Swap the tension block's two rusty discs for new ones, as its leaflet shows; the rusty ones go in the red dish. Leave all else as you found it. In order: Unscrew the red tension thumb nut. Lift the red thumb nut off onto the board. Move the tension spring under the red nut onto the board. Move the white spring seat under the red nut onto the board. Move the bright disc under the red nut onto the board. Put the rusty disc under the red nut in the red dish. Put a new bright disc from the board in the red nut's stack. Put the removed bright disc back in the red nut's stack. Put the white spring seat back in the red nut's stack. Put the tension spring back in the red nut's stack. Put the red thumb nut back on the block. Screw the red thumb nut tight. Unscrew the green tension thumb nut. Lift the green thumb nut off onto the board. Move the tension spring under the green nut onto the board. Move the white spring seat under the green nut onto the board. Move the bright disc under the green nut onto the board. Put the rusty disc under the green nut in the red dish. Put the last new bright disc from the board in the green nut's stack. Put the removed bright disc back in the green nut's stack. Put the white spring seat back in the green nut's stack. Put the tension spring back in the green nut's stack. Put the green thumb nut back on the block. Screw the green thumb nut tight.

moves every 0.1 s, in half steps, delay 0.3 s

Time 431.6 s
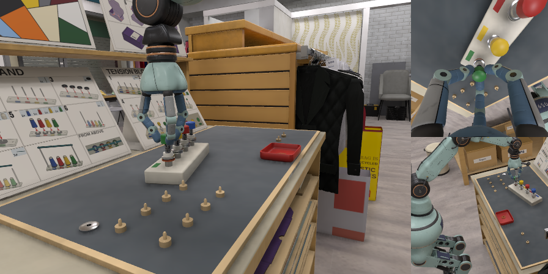C512 R479529397500600500598500481023t500481646i517509647m484510647e553434364

R500498500500406500500
R499498499500384500500
R500498500500380500500
R501498499500382500500
R501498499500380500500
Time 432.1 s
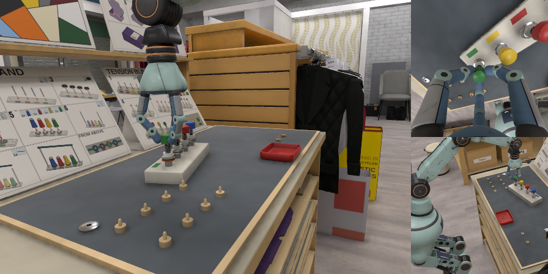C512 R479530397500600500596500528021t500482646i516510646m484509646e553434364

R501498499500382500500
R501498499499380501500
R500498500500380500500t500508497i491493496
R501498501500382500500
R503498500500382500500
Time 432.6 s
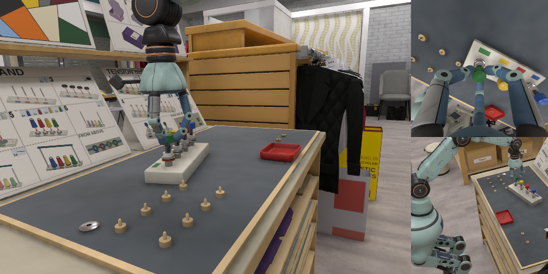C512 R479529397500600500516500599021t500482646i516510646m484509646e553434364

R501498499500380500500
R500498500500382500500
R501500501500380500500
R501498501501380501500
R501498501501382501500
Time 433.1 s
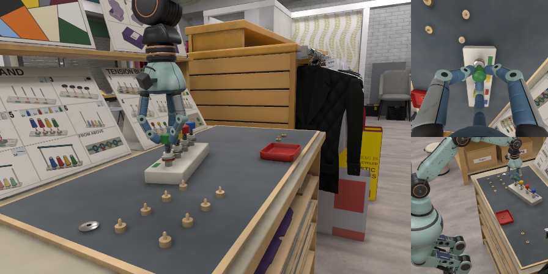C512 R479529397500600500419500558021t500482646i516509646m484510646e553434364

R501500501500380500500
R500498500500380500500
R499498501500382500500
R499500501501380501500
R499500501501382501500
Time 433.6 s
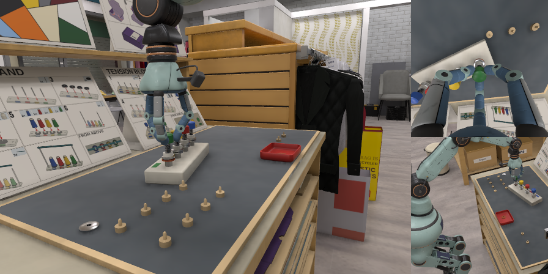C512 R479529397500600500412500452021t500482646i516509646m484510646e553434364

R500498500501380501500
R499498501500380500500
R499498501500380500500
R500500500501380501500
R500498500501388501500
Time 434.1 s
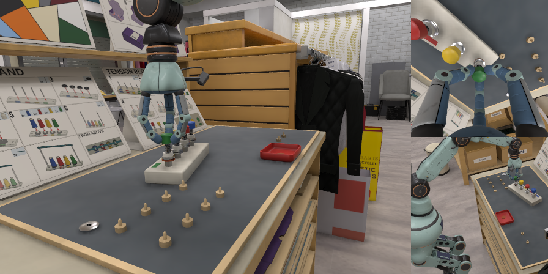C512 R479529397500600500505500400021t500482646i516509646m484510646e553434364

R500496500500430500500
R500494500500476500500
hold
R500498500500500500500
hold
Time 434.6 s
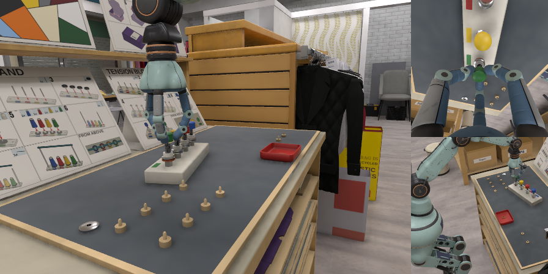C512 R479529397500600500580500440021t500482647i516509646m484510646e553434364

hold
R501484499
R504470499500506500500
R521470496500536500500
R538486494500570500500
R554512493500586500500i490495495
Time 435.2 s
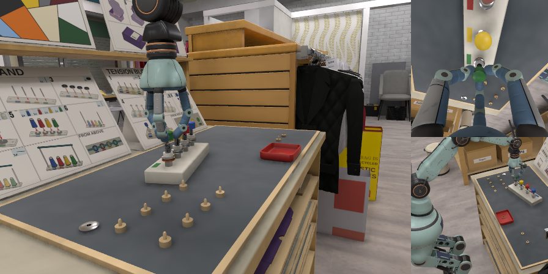C512 R479527397500600500580500440021t500482647i516509646m484510646e554434363

R564542492499590499500
R563562491499588499500
R558572492500588500500
R555572492500588500500
R553568492499588499500
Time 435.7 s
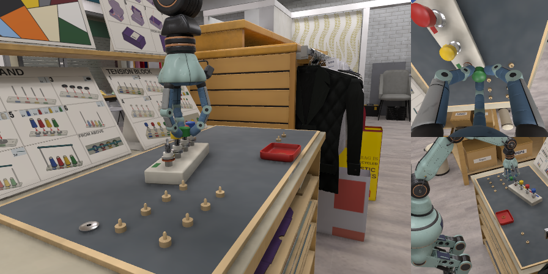C512 R490527395500600500532500405021t500482647i516509646m484509646e561426362

R538552494499588499500
R526536495500584500500
R513522499500550500500
R504518499500516500500t500506498i493495496m508494496
R500510500t500502499i498498499m503498499
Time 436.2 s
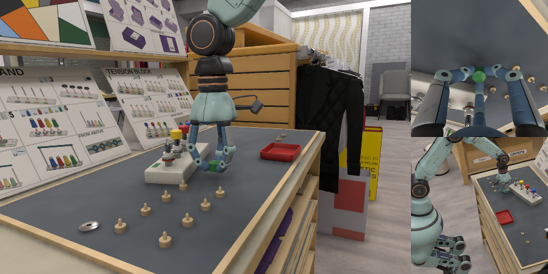C512 R504545393500600500451500413021t500482647i516509646m484509646e562425363

Rt500499500i501501500m499501500
Rt500497500i503502500m497502500
Rt500496500i504503500m496502500
Ri503502500
hold
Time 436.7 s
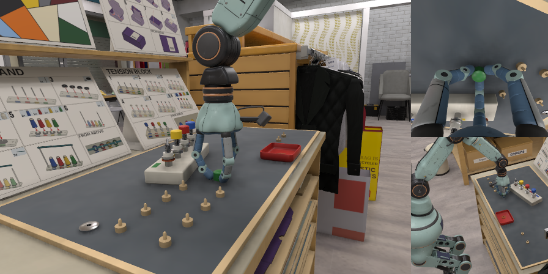C512 R506549393499600500433500426023t500480647i517509646m483510647e561426363

Rt500499500i501501500
hold
Ri501500500
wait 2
R500480500499502499500t500506500i496498500m505497500
R497458500
R489434502i496498500
